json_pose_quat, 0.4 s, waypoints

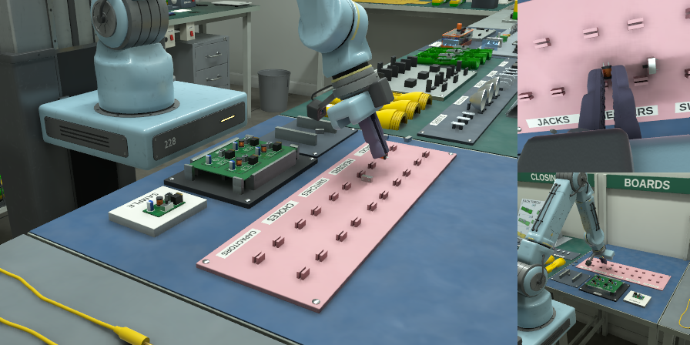R 571 -12 38, 45 1 -89, 2 -100 0, 7. Base. Camera 840 -764 319, -50 78 -38, 84 54 0
{"arm": {"position": [0.571, -0.012, 0.038], "rotation": [0.001, -0.972, -0.008, -0.234], "gripper": 0.007}, "base": [0.000, 0.000, 0.000]}

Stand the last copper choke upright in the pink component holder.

{"arm": {"position": [0.571, -0.038, 0.048], "rotation": [-0.006, -0.999, 0.040, -0.004], "gripper": 0.000}}
